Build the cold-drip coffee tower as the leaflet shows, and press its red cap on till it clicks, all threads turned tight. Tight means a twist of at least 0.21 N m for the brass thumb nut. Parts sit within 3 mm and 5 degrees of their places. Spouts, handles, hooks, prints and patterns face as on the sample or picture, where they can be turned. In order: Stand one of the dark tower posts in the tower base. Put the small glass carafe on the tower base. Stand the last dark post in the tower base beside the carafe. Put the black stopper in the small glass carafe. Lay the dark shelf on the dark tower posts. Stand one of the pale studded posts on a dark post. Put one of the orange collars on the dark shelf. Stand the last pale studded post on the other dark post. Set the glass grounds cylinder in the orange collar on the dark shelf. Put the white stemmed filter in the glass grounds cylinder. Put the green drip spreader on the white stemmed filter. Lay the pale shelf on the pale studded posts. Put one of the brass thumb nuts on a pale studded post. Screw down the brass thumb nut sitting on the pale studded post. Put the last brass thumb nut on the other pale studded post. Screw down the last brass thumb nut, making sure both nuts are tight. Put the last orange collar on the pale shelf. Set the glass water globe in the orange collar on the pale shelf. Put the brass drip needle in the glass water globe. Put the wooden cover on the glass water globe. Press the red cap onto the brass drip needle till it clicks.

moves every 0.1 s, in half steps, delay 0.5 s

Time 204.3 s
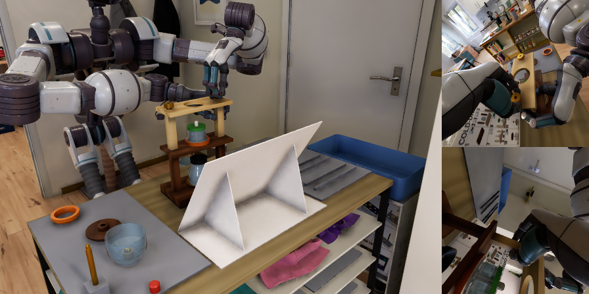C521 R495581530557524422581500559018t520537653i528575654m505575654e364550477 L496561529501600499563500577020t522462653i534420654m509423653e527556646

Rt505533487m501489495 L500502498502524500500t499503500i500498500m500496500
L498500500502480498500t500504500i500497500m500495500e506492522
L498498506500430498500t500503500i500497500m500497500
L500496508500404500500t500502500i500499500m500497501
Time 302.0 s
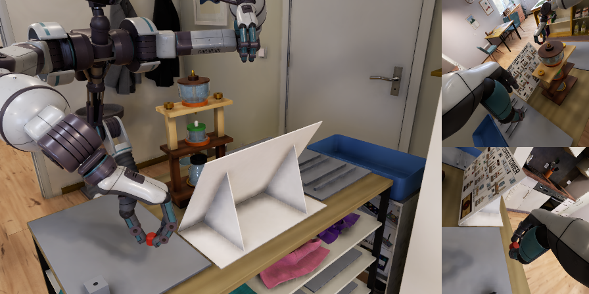C521 R462601407501600499600499509015t522539653i530577654m506572655e351530473 L518537561500600499482501598059t521482653i534402654m509402654e527537687

R512420578502488500500
R514426584502490500500
R514430588502490500500
R512434590502488500500
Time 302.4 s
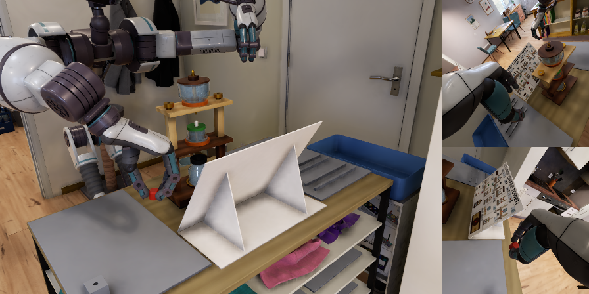C521 R464580419501600499599499517014t522540653i529577654m506572655e345517473 L518537561500600499482501598059t521482653i534402654m509402654e527537687

R514438594502488500500
R514442596502488500500
R516446598502488500500
R516448600500488500500e498458514
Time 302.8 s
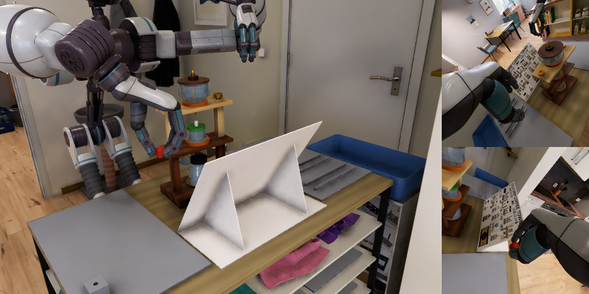C521 R466565437501600499597499525014t522540653i529577654m506572655e340507475 L518537561500600499482501598059t521482653i534402654m509402654e527537687

R516450600500488500500
R514450600502488500500t500509497i500494498m500496498
R514452600502488500500t501511497i500493498
R514454602502490500500t500509497i500494498
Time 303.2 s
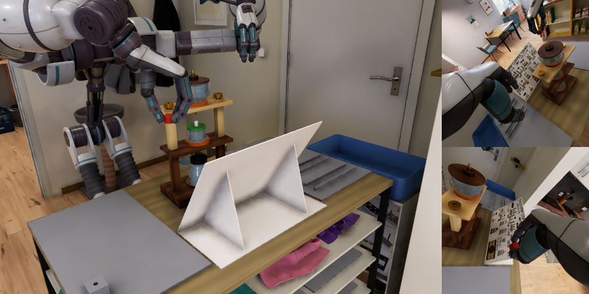C521 R469552457501600499594499533014t522540653i529577654m506572655e337500477 L518537561500600499482501598059t521482653i534402654m509402654e527537687

R516456602502490500500t500508498
R516456604502488500500i500495499m501497499
R516460604502488500500
R516468604502492500500
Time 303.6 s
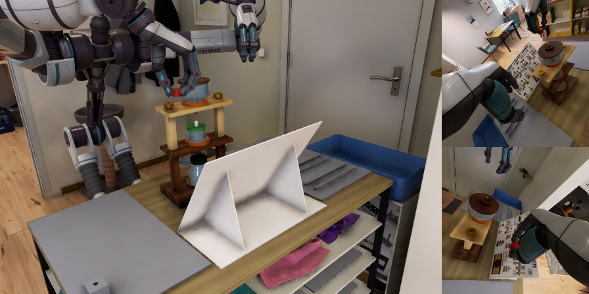C521 R472542478501600499591499541014t521539653i530577654m505571655e338492480 L518537561500600499482501598059t521482653i534402654m509402654e527537687

R514480598500494500500e520464520
R510504570
R506522540502498500500
R500522514
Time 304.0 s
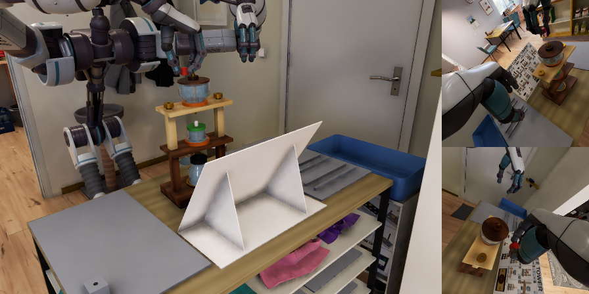C521 R475533500501600499588499548015t521539653i530577654m506572655e341485483 L518537561500600499482501598059t521482653i534402654m509402654e527537687

R500510500
hold
hold
R500498502t501509498i500494498m500496498
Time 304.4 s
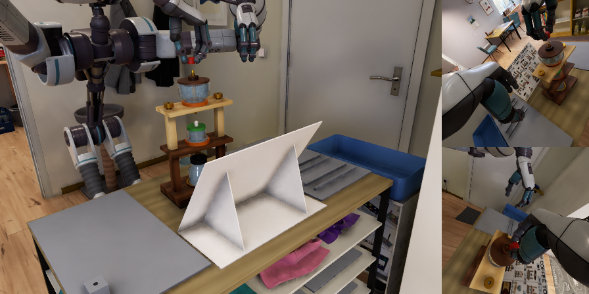C521 R477532516501600499586500551015t521539653i530577654m506572655e345480486 L518537561500600499482501598059t521482653i534402654m509402654e527537687

hold
hold
R500500500
Rt501509498i499496499m500497499
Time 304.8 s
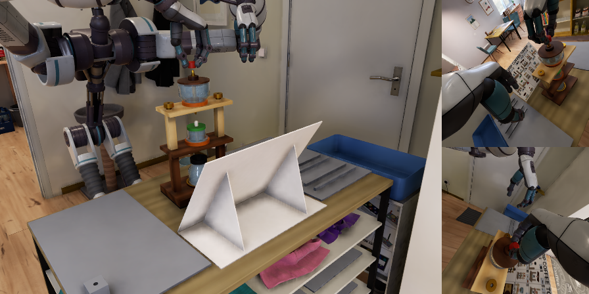C521 R477534516501600500586499551015t521539653i530577654m506572655e345481485 L518537561500600499482501598059t521482653i534402654m509402654e527537687

hold
hold
hold
R502506500
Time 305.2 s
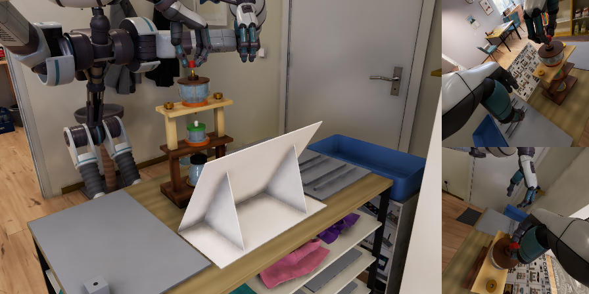C521 R478533516501600500586499551015t521539653i530576654m506571654e345481485 L518537561500600499482501598059t521482653i534402654m509402654e527537687

R502508500
R502510500
R502510500
R500512500
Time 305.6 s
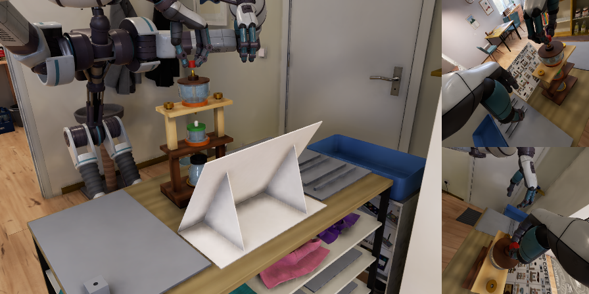C521 R478533517501600500586499551015t521539653i530577654m506571655e345481485 L518537561500600499482501598059t521482653i534402654m509402654e527537687

R500512500
R500512500
R500510500
R500506500
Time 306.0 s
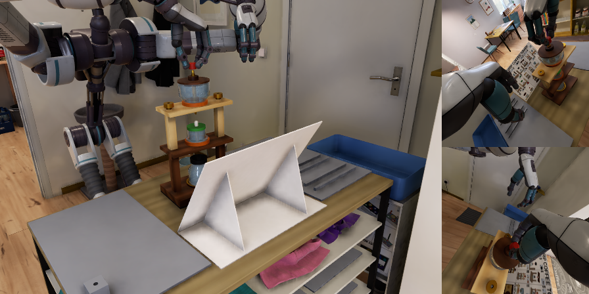C521 R478535517501600500586499551015t521539653i529577654m506571655e345481485 L518537561500600499482501598059t521482653i534402654m509402654e527537687

hold
hold
hold
hold
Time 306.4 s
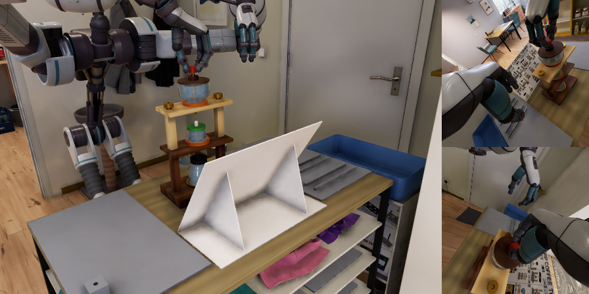C521 R478537517501600500586499551015t521539653i529577654m506571655e345482485 L518537561500600499482501598059t521482653i534402654m509402654e527537687

R500500498
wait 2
R500502500
R500504500t501514496i500490497m500495498
R500508500t502523492i500485494m501492496
R500510498t503527490i500482493m501490495
